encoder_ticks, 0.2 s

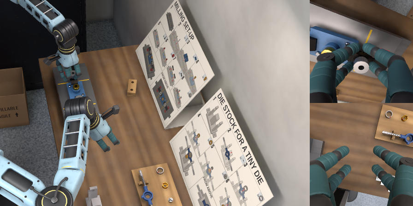R joints 83 54 -81 127 -113 83 -30, 463 -139 1036, 42 10 -90, 24 -97 1, 38, tips 19 -27 131, 19 27 131, -19 27 131, -19 -27 131. L joints 93 66 -104 122 -95 79 166, 400 243 947, 0 0 -100, -33 94 0, 3, tips 19 9 131, 19 -9 132, -19 -20 131, -19 20 131. Torso joints 739. Base. Camera 224 -1083 2387, 24 60 -76, 96 -28 8
2989,2663,1131,3498,759,2988,1703,38,19,-27,131,19,27,131,-19,27,131,-19,-27,131,3105,2796,861,3433,962,2951,3934,3,19,9,131,19,-9,132,-19,-20,131,-19,20,131,739,0,0,2048

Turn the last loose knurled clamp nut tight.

2989,2663,1131,3499,759,2988,1703,38,19,-27,130,19,27,131,-19,27,131,-19,-27,131,3105,2796,862,3433,962,2951,3934,3,19,9,131,19,-9,132,-19,-3,125,-19,3,125,739,0,0,2048
